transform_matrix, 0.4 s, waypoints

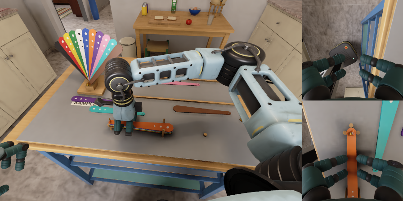R 405 -68 32, 0 1 -100, 86 -51 0, 16, tips 19 -17 109, 19 15 109, -19 17 109, -19 -18 109. L 340 244 88, 0 0 -100, 85 -53 0, 28, tips 19 22 109, 19 -22 109, -19 -22 109, -19 22 109. Head -24 48. Camera 125 -31 460, 61 -28 -74, -41 -91 0
right matrix: 0.509 0.861 0.001 0.405 0.861 -0.509 0.007 -0.068 0.007 -0.002 -1.000 0.032; gripper: 0.016; thumb: 0.019 -0.017 0.109; index: 0.019 0.015 0.109; middle: -0.019 0.017 0.109; ring: -0.019 -0.018 0.109
left matrix: 0.526 0.851 -0.003 0.340 0.851 -0.526 -0.003 0.244 -0.004 -0.001 -1.000 0.088; gripper: 0.028; thumb: 0.019 0.022 0.109; index: 0.019 -0.022 0.109; middle: -0.019 -0.022 0.109; ring: -0.019 0.022 0.109
head: -0.420 0.830

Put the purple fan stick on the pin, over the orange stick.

right matrix: 0.528 0.849 0.001 0.405 0.849 -0.528 0.007 -0.067 0.006 -0.003 -1.000 0.035; gripper: 0.022; thumb: 0.019 -0.018 0.109; index: 0.019 0.019 0.109; middle: -0.019 0.018 0.109; ring: -0.019 -0.019 0.109
left matrix: 0.526 0.851 -0.003 0.340 0.851 -0.526 -0.001 0.244 -0.003 -0.002 -1.000 0.088; thumb: 0.019 0.022 0.108
